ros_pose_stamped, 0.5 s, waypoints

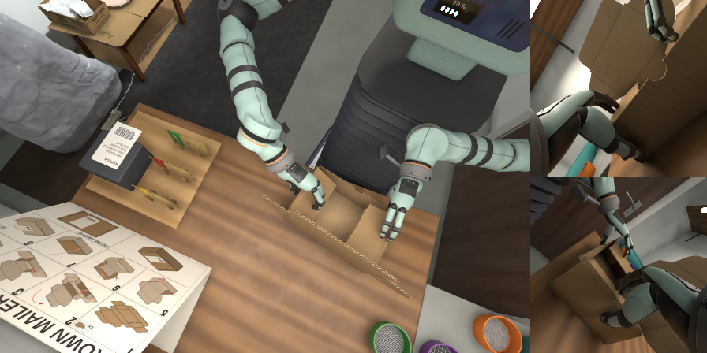R 450 -92 61, 18 26 -95, 1 96 27, 43, tips 13 13 104, 18 69 105, 3 69 105. L 397 95 53, 57 20 -79, -80 -5 -59, 70, tips 10 0 105, 18 -82 104, 2 -84 104. Base. Camera 633 -72 662, -27 -20 -94, -56 83 -2
right_pose: {position: {x: 0.4500, y: -0.0924, z: 0.0610}, orientation: {x: 0.018, y: 0.987, z: 0.135, w: 0.089}}
right_gripper: {position: 0.0431}
right_thumb: {thumb_x: 0.0131, thumb_y: 0.0133, thumb_z: 0.1045}
right_index: {index_x: 0.0178, index_y: 0.0693, index_z: 0.1052}
right_middle: {middle_x: 0.0033, middle_y: 0.0687, middle_z: 0.1051}
left_pose: {position: {x: 0.3974, y: 0.0950, z: 0.0527}, orientation: {x: -0.707, y: 0.630, z: -0.155, w: 0.281}}
left_gripper: {position: 0.0701}
left_thumb: {thumb_x: 0.0102, thumb_y: -0.0001, thumb_z: 0.1047}
left_index: {index_x: 0.0182, index_y: -0.0821, index_z: 0.1043}
left_middle: {middle_x: 0.0021, middle_y: -0.0836, middle_z: 0.1045}
base: {forward: 0.0000, left: 0.0000, turn_left: 0.000}

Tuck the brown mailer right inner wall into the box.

right_pose: {position: {x: 0.4505, y: -0.0950, z: 0.0278}, orientation: {x: 0.036, y: 0.977, z: -0.028, w: 0.208}}
right_gripper: {position: 0.0264}
right_thumb: {thumb_x: 0.0128, thumb_y: 0.0231, thumb_z: 0.1034}
right_index: {index_x: 0.0177, index_y: 0.0598, index_z: 0.1052}
right_middle: {middle_x: 0.0033, middle_y: 0.0618, middle_z: 0.1051}
left_pose: {position: {x: 0.3989, y: 0.0954, z: 0.0468}, orientation: {x: -0.707, y: 0.635, z: -0.149, w: 0.274}}
left_gripper: {position: 0.0552}
left_thumb: {thumb_x: 0.0117, thumb_y: -0.0051, thumb_z: 0.1049}
left_index: {index_x: 0.0180, index_y: -0.0732, index_z: 0.1058}
left_middle: {middle_x: 0.0034, middle_y: -0.0777, middle_z: 0.1051}
